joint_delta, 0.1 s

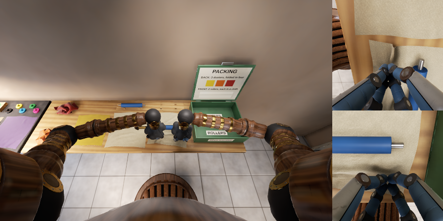R joints 52 54 -116 123 -135 90 35, 446 -97 38, 4 0 -100, -71 -70 -3, 6, tips 0 -13 179, 13 0 180, 0 13 179, -13 0 179. L joints 49 50 -113 121 -137 94 124, 449 66 37, 3 0 -100, 71 70 2, 0, tips 0 11 183, 8 1 183, -1 -9 183, -9 1 183. Torso joints 461. Base. Head 0 56. Camera 107 0 873, 56 0 -83, 0 -100 0

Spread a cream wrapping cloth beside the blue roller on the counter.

R498503507504506505501506t500496500i504500499m500505499r496500499 L498502506506505507502499t500495496i496499496m501504497r505499496 B500500500
